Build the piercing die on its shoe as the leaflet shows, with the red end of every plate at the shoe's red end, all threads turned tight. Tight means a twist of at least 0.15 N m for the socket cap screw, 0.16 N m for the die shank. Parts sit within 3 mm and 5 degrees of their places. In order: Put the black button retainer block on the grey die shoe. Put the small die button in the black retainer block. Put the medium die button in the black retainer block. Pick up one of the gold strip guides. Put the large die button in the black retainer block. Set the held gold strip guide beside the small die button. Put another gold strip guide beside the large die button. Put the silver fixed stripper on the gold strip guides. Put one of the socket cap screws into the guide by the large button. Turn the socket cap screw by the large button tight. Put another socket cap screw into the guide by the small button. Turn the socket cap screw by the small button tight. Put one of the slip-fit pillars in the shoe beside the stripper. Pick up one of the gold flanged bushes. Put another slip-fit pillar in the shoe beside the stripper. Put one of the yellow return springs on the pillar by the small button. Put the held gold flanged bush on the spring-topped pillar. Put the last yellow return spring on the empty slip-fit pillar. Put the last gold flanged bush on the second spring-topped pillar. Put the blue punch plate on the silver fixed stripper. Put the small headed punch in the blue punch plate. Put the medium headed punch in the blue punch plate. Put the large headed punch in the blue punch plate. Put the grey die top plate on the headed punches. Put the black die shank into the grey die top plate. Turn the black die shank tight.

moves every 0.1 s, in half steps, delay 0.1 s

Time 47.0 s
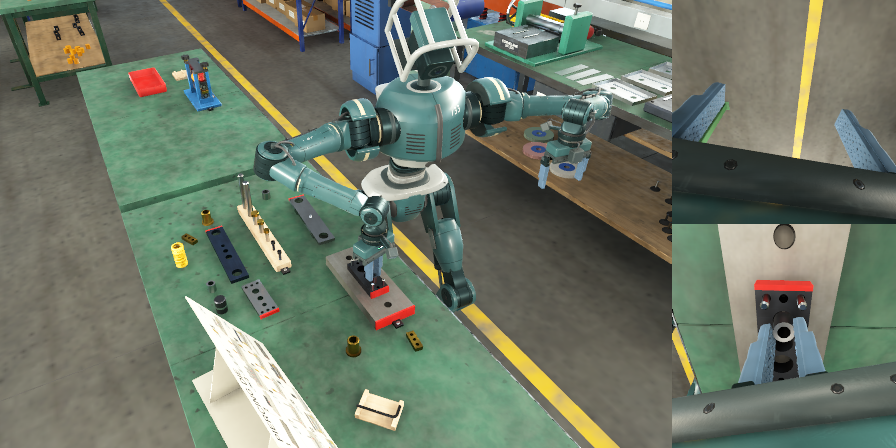C537 R518753516498600498425498434020e454677548 L655716567500600500596500528110e696684626

hold
R502498500
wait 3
R500500500
R500502500
hold
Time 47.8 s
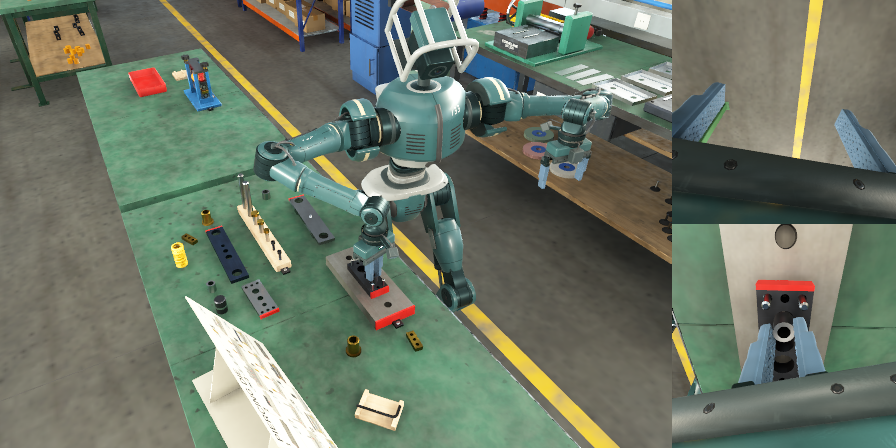C537 R518753516499600499425498434020e454677548 L655716567500600500596500528110e696684626

R500502500
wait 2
R498512500
R498522500
R498528500
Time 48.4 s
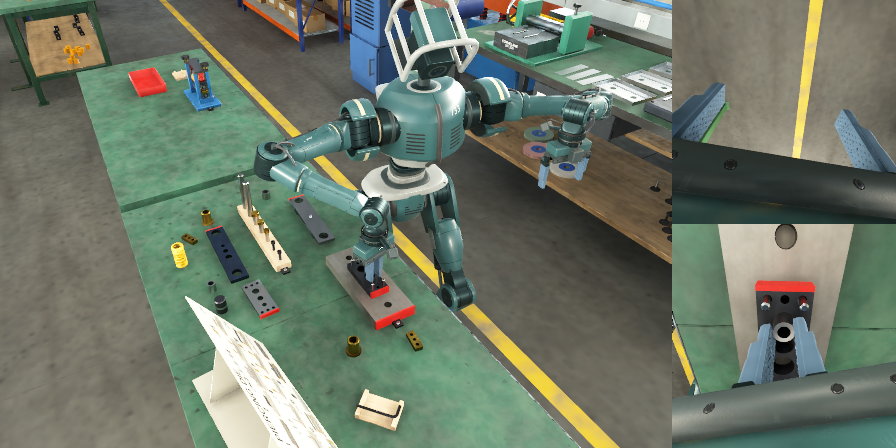C537 R518754516499600498425498434020e454677548 L655716567500600499596500528110e696684626

R496532502
R494540503
R494540505
R494532503
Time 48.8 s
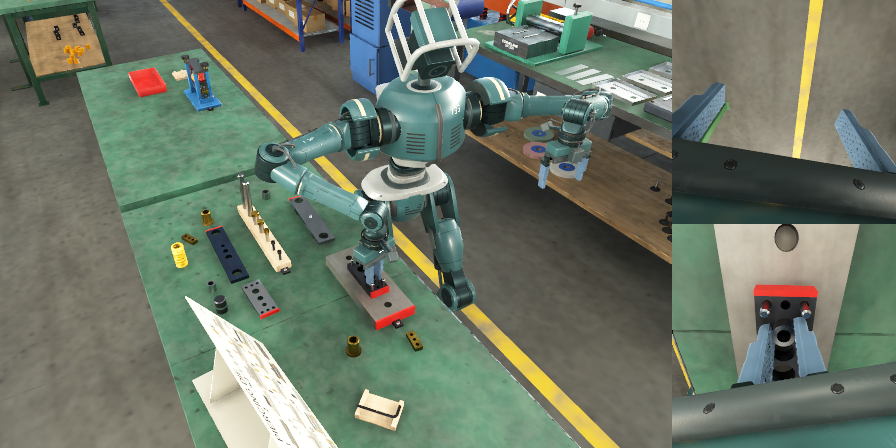C537 R518757516499600497425498434021e454678548 L655716567500600499596500528110e696684626

hold
R496510502
R496496502
R498492502
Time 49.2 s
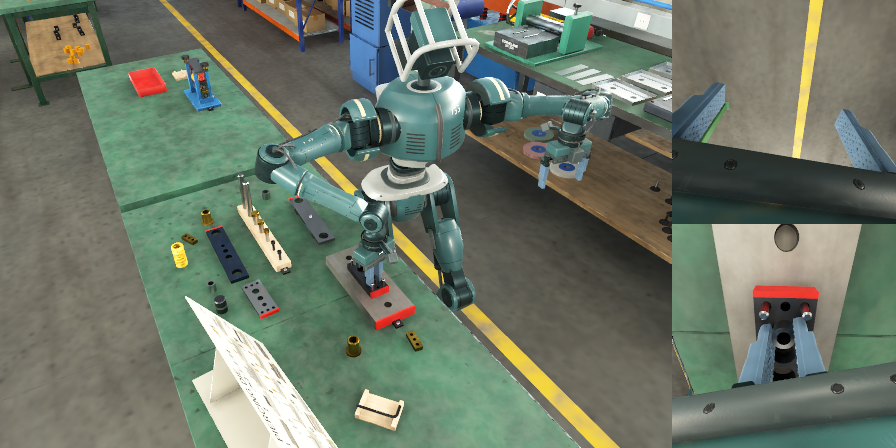C537 R518758516499600498425498434020e454679548 L655716567500600500596500528110e696684626

hold
hold
hold
R500496500
R500498500500500500510e500492500
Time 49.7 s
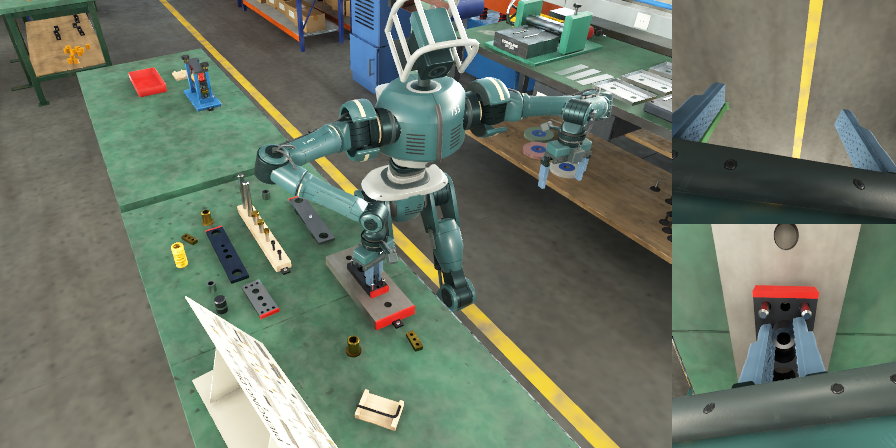C537 R518757516499600498425498434020e454679548 L655716567500600500596500528110e696684626

hold
hold
hold
hold
R498492500502500500500
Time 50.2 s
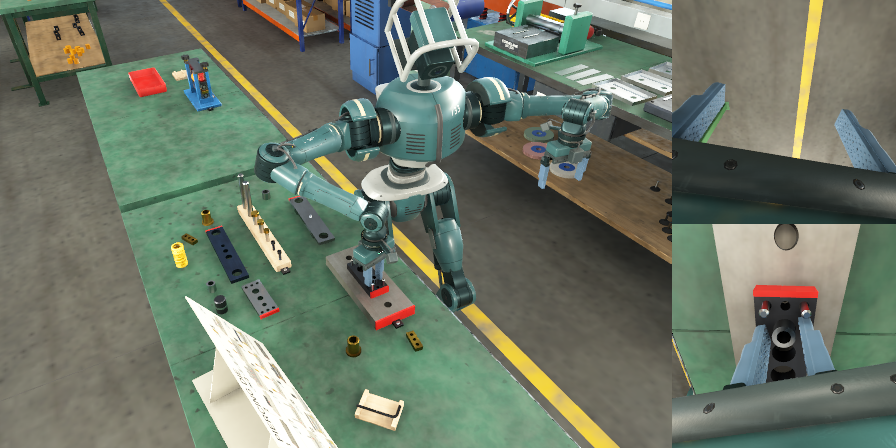C537 R518757516499600498425498434030e454678547 L655716567500600500596500528110e696684626

R498482500
R500478500502500498500
R502478500
R500486500502500500500
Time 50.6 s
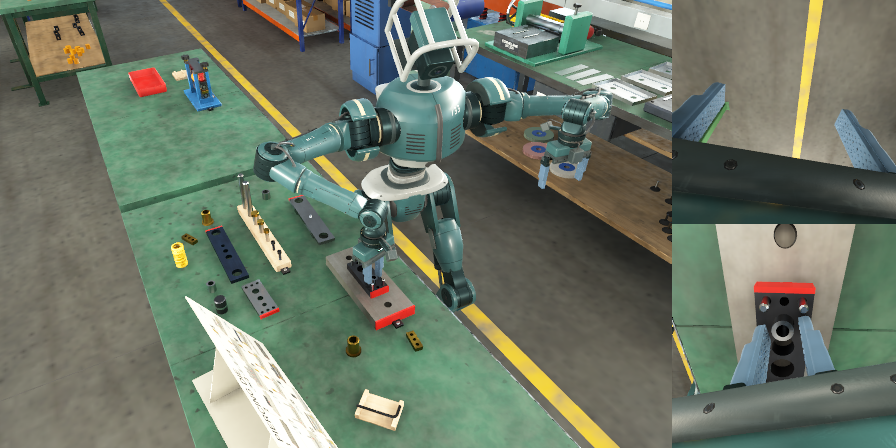C537 R518754516500600500425500434030e454677548 L655716567500600500596500528110e696684626

hold
hold
R500500500500500500478
hold
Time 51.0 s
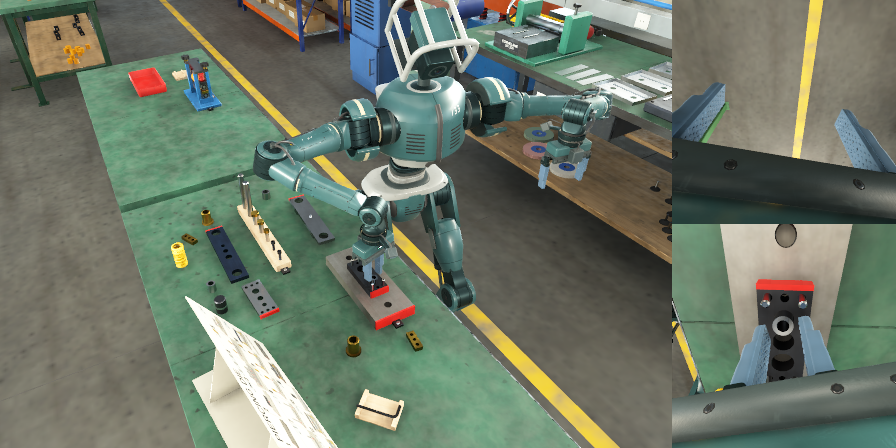C537 R518752516500600500425500434030e453677549 L655716567500600500596500528110e696684626

hold
hold
hold
hold
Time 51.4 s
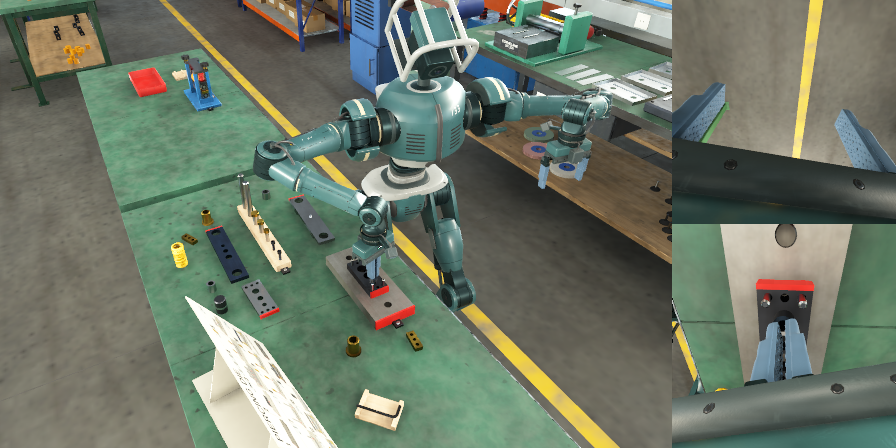C537 R518752516500600500425500434006e453677549 L655716567500600500596500528110e696684626

R500502500
R500508500
R500514500
R500518500
R498522500
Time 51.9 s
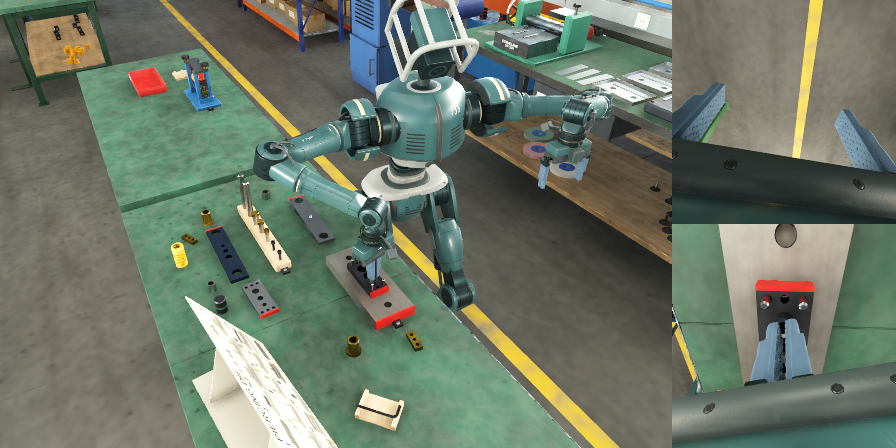C537 R518753516500600500425500434006e453677548 L655716567500600499596500528110e696684626

R498530500
R498536500
R498540500
R498542502
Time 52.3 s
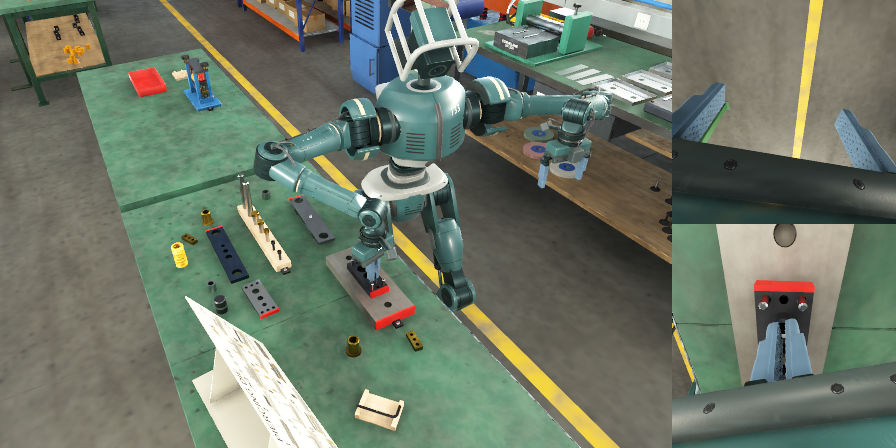C537 R517754516500600500425500434006e454678548 L655716568500600499596500528110e696684626

hold
hold
hold
R500516500
R502502500
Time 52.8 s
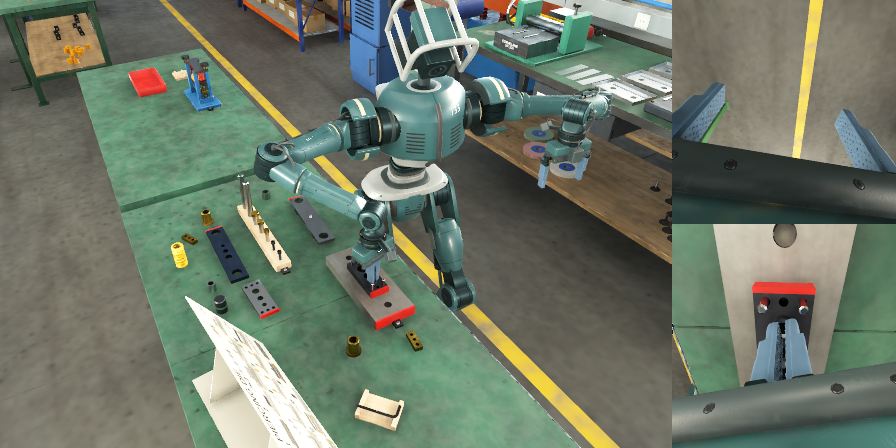C537 R517756516500600500425499434006e454678548 L655716568500600499596500528110e696684626

R504496500
R504494500500500498524
R500494500
R500498500500500500500
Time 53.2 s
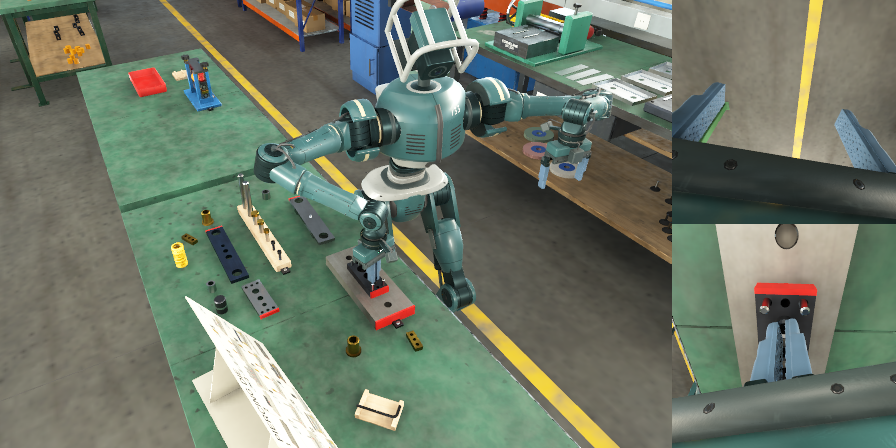C537 R518755516500600501425500434009e454678548 L655716567500600500596500528110e696684626

R500500500
hold
hold
R500502500
R500510500
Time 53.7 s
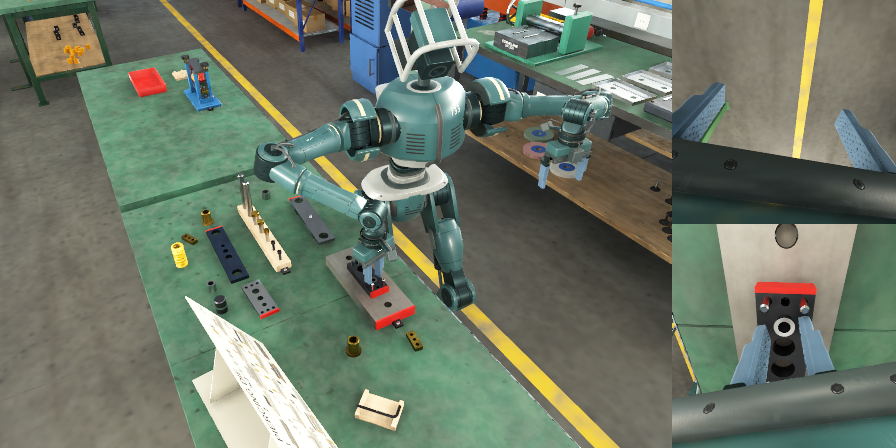C537 R518755516500600500425500434030e454678548 L655716567500600500596500528110e696684626

R500518500
hold
R500504500
hold
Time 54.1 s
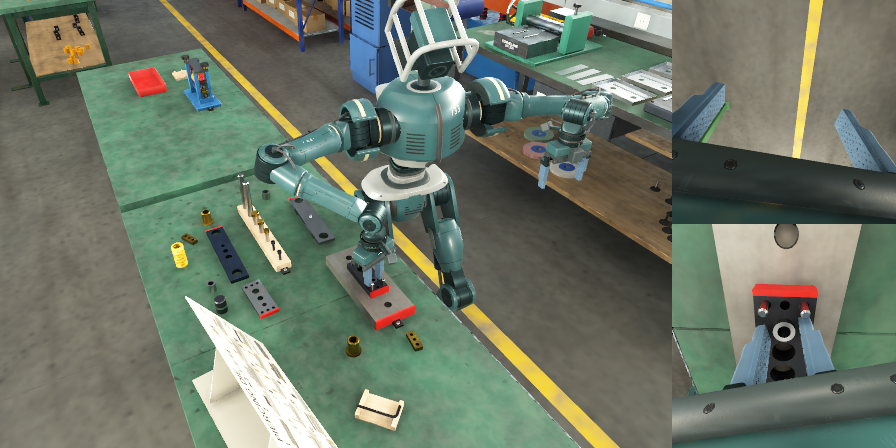C537 R518757516500600501425500434030e454679548 L655716567500600500596500528110e696684626

R500500500500500500470
R500500500
hold
hold
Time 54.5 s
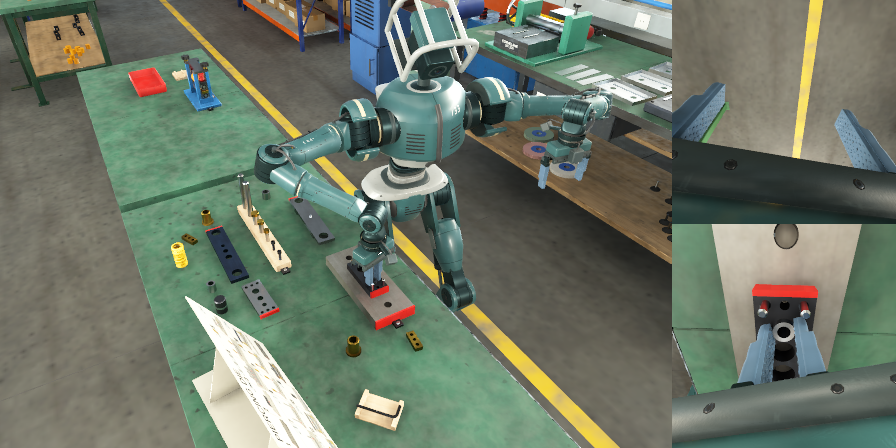C537 R518757516500600500425500434020e454679548 L655716567500600500596500528110e696684626

hold
R500496500
hold
hold
R500500500
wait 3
R500500500500500500511
hold
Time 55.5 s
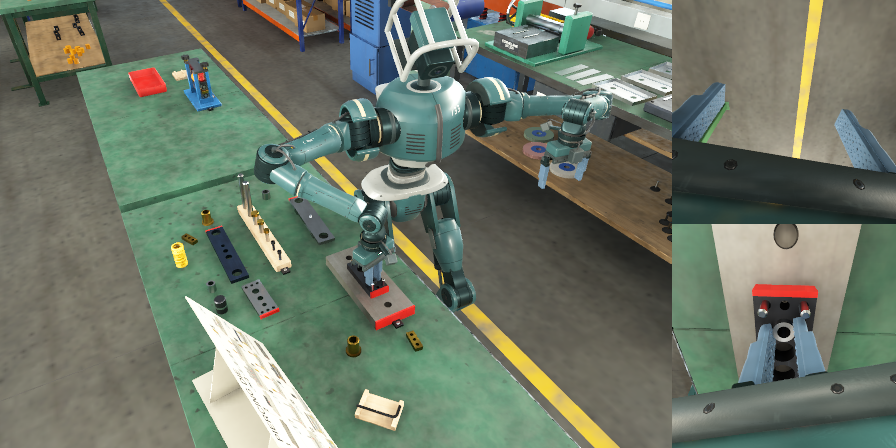C537 R518757516500600500425500434020e454679548 L655716567500600500596500528110e696684626

hold
hold
R500498500
R500482500
R498460500500500500510
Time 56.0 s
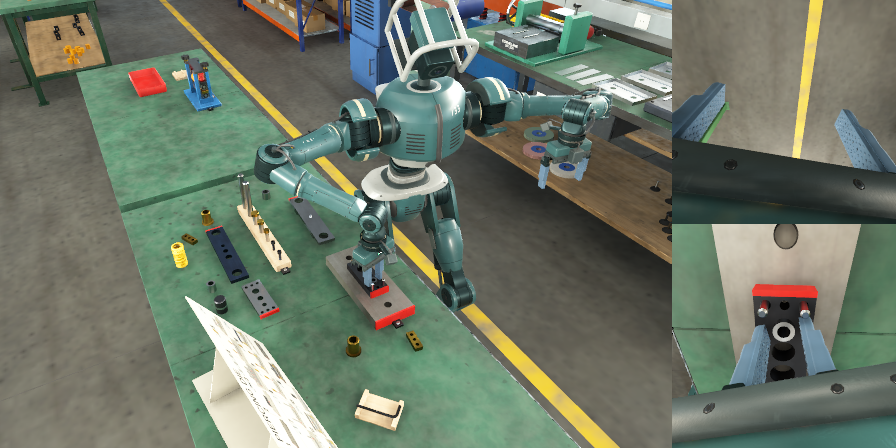C537 R518756516500600501425500434031e454679548 L655716567500600500596500528110e696684626

R484444502
R462440504
R430454505
R402474508
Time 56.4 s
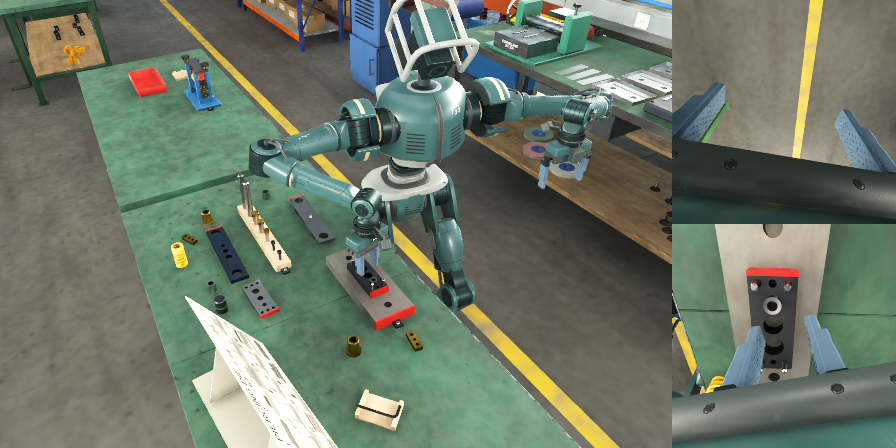C537 R512744517500600500425500434041e450677553 L655716567500600500596500528110e696684626

R386494509
R378508510
R377514512
R379518512
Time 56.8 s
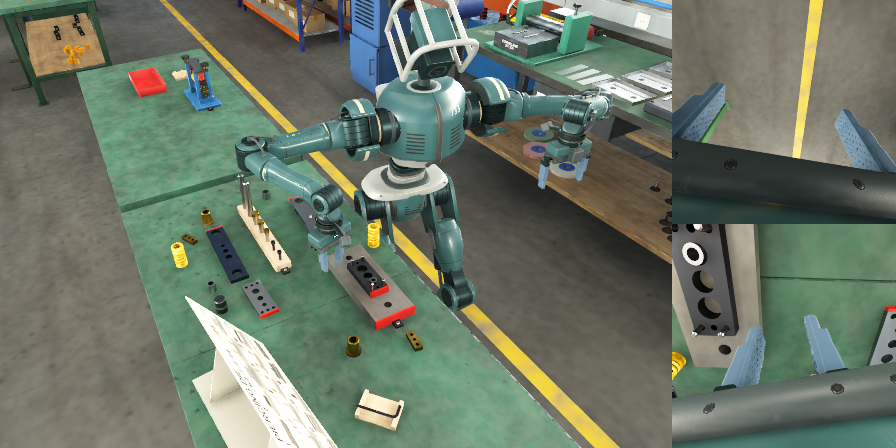C537 R486744519500600500425501434041e437685572 L655716567500600500596500528110e696684626

R380520510e482540578
R380520510
R380520508498498500500
R378520510
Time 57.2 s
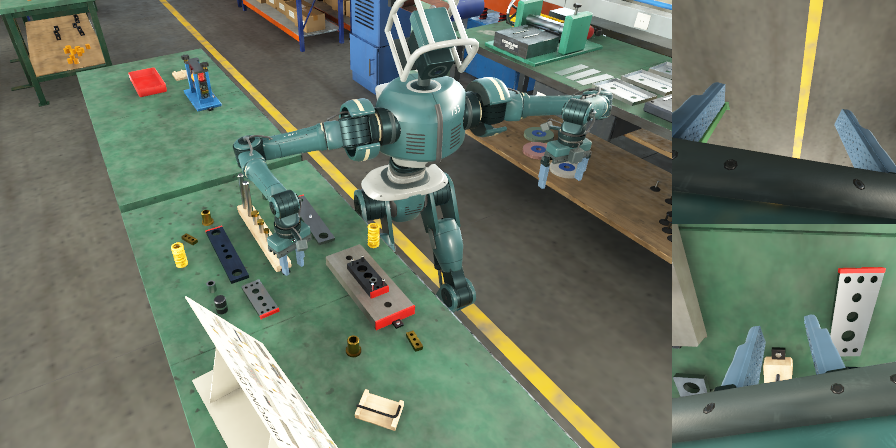C537 R459748522501600501425501434041e433693590 L655716567500600500596500528110e696684626

R380518510e499518534
R380518508e500514524
R378518508e499504514
R380518510e500502504
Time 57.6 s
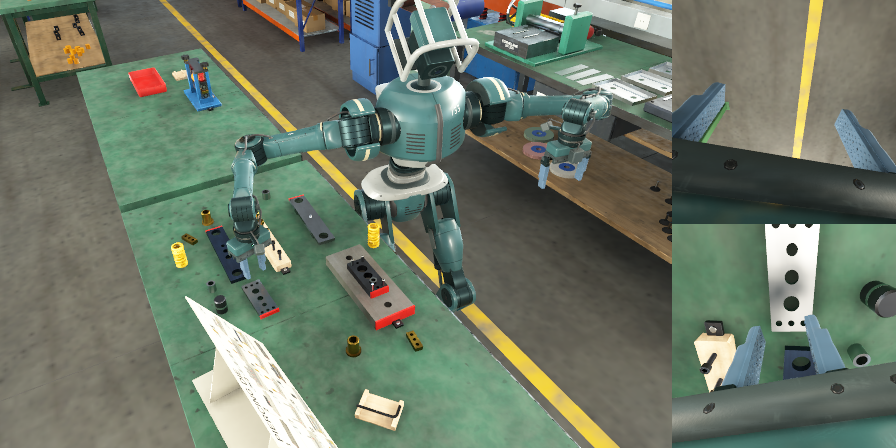C537 R433752524501600500425501434041e432697599 L655716567500600500596500528110e696684626

R384518509e499496492
R388518507e501494486
R412512505
R442506502
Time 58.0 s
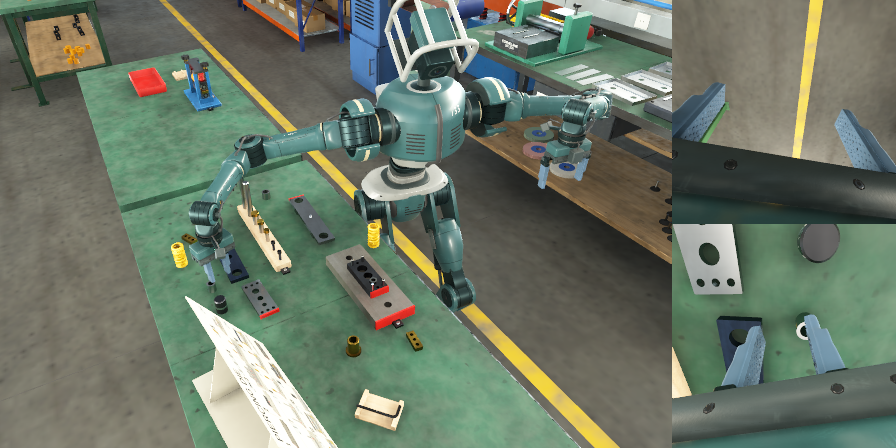C537 R407756527501600500425501434041e432697598 L655716567500600500596500528110e696684626

R470504499
hold
hold
R500498498
hold
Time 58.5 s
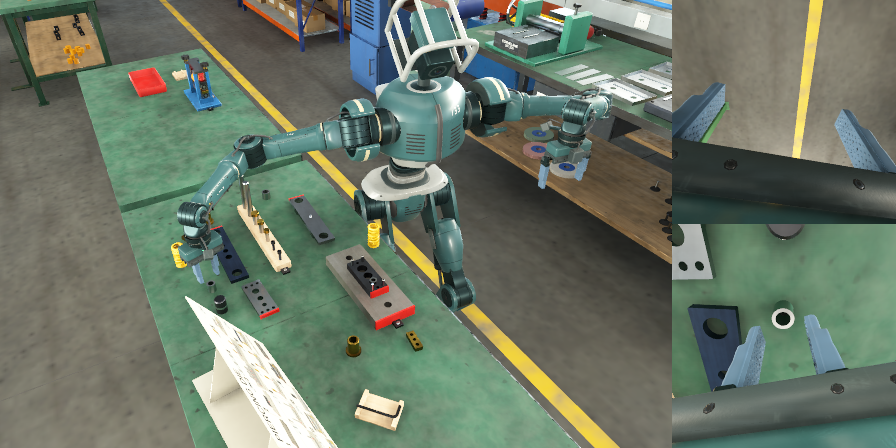C537 R402757527500600500425501434041e432696595 L655716567500600500596500528110e696684626

R500506500
R502520502
R502532502
R500536500
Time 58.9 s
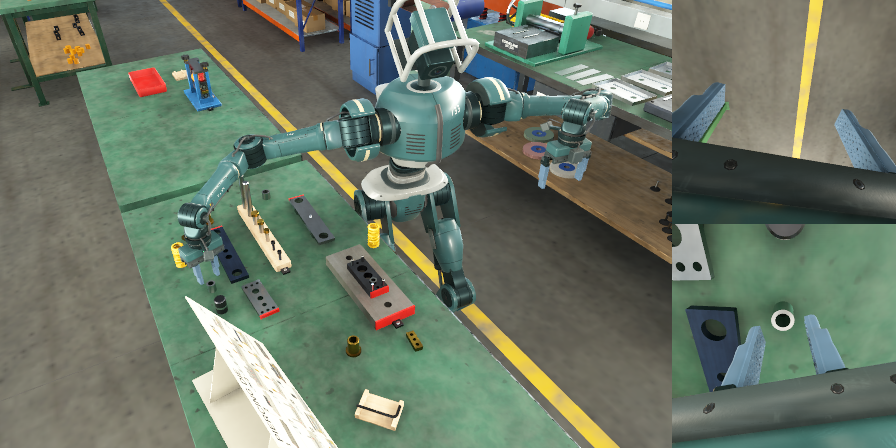C537 R402760527500600500425500434041e432695595 L655716567500600500596500528110e696684626

R500528500498500500460
R500514500
hold
hold
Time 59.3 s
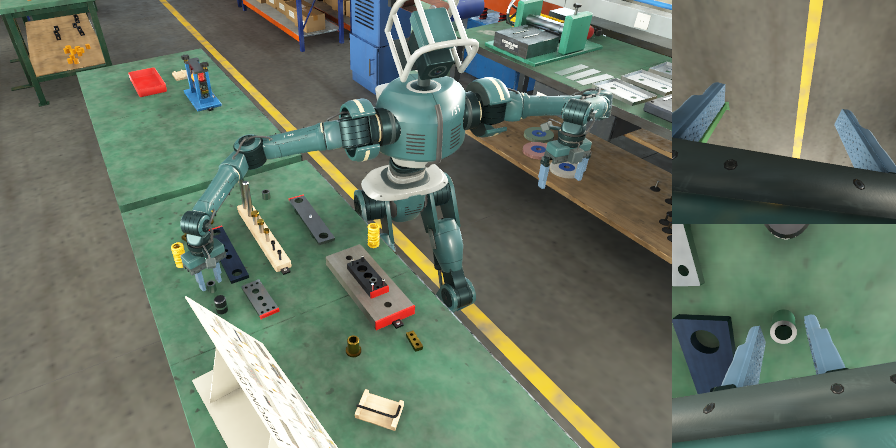C537 R402765527500600500425500434041e432695595 L655716567500600500596500528110e696684626

hold
hold
hold
hold
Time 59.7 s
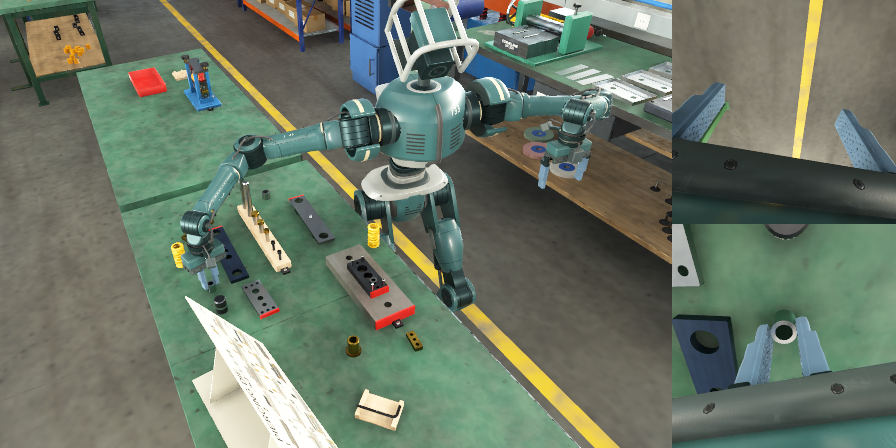C537 R402765527500600500425500434024e432695595 L655716567500600500596500528110e696684626

R500490500
R500468500
R500442500e499502506
R500412502e498502504
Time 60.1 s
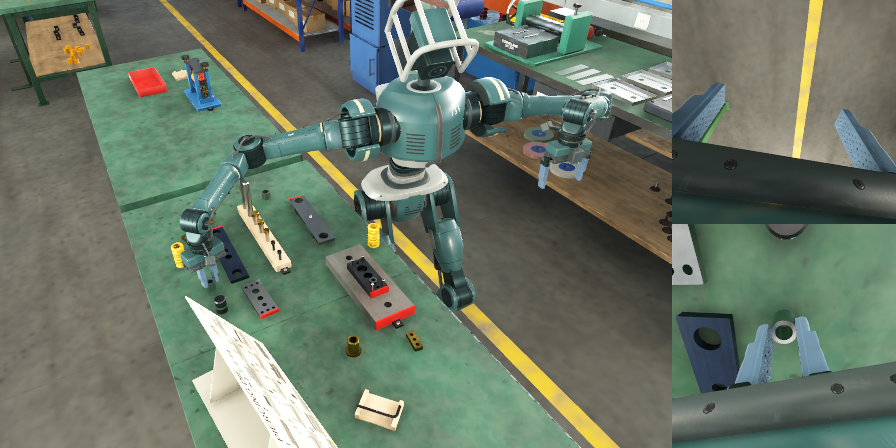C537 R402760527500600499425500433024e432696596 L655716567500600500596500528110e696684626

R500402502e500500504
R500420500
R500448500
R500476500
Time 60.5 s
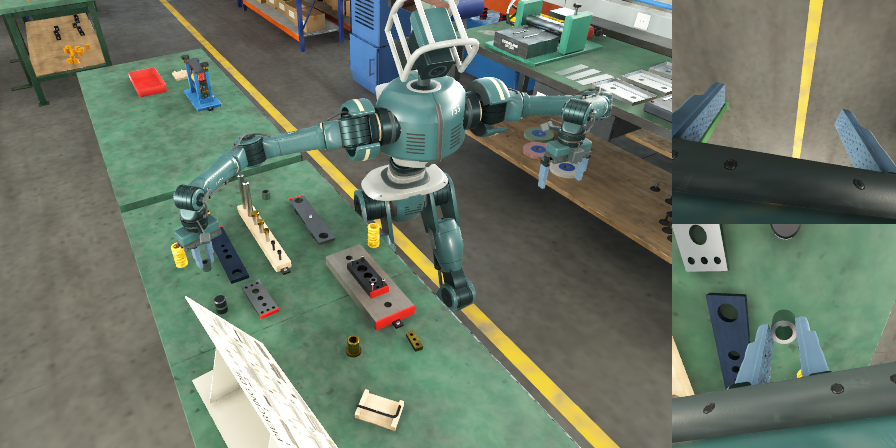C537 R402743527500600499425499434024e432695596 L655716567500600500596500528110e696684626

hold
hold
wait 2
B500500498
B501501490
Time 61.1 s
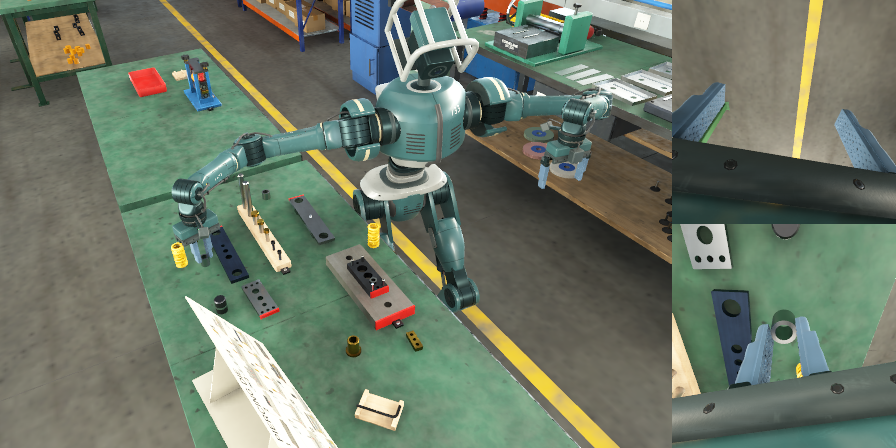C537 R402740527500600500425500434024e432695596 L655716567500600500596500528110e696684626

B503502477
B505503464
B507503453
B508504443
